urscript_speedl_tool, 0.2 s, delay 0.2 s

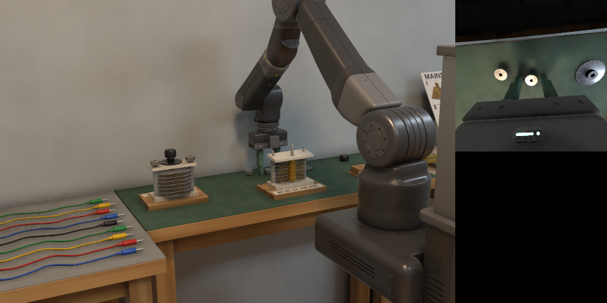R 110 479 1645, 0 100 0, 92 0 40, 40. Base. Camera 494, -1 25 97, 100 3 0

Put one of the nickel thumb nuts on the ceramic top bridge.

speedl(in_tool([0.000, 0.000, 0.000, 0.00, 0.00, 0.00]), a=5)
rq_move(254)
set_base([0.000, 0.000, 0.00])
